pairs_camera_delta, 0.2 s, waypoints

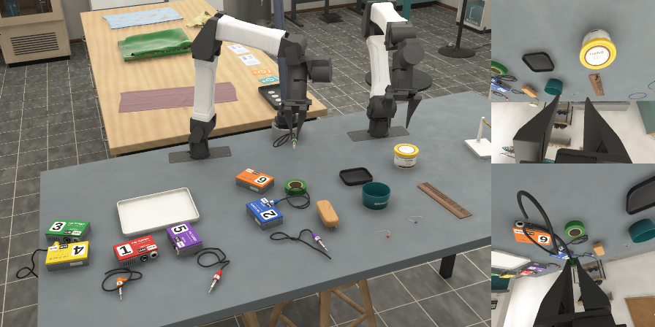R 137 -76 1472, -5 99 -9, 99 4 -10, 11. L 436 -112 1496, -5 100 -3, 99 5 -16, 45. Camera 831, -4 -86 -51

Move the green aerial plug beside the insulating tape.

R: position x=+25 y=-6 z=+37 rotation rx=+0.4 ry=+1.3 rz=+0.6 grip=-10 | L: position x=+0 y=+0 z=+0 grip=-1
